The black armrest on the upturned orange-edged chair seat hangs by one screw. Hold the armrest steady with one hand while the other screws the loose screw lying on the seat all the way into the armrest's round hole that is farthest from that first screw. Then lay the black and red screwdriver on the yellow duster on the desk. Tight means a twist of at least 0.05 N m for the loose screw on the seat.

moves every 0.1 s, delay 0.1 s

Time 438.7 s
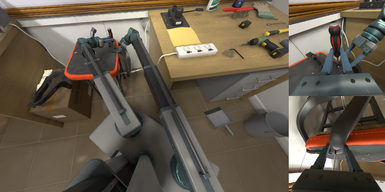C563 R441656447436574521472504404047e490609410 L437630451552532579584499445020e413609383

L497498499500455501500
L497498499501463501500
L499496499501473500500
L499497499501480500500
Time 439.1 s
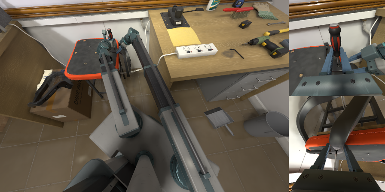C563 R441656447436574521472504404047e489609410 L435630451498532595600500502020e443609368

L500498500500485500500
L500499500500490500500
L500498500500495500500
L500498499
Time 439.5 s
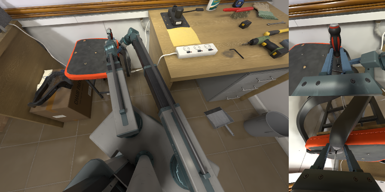C563 R441656447436574521472504404047e489609410 L435630451480532593598500521020e454609369

hold
hold
L500499500
L500500500499500500500
L501501500
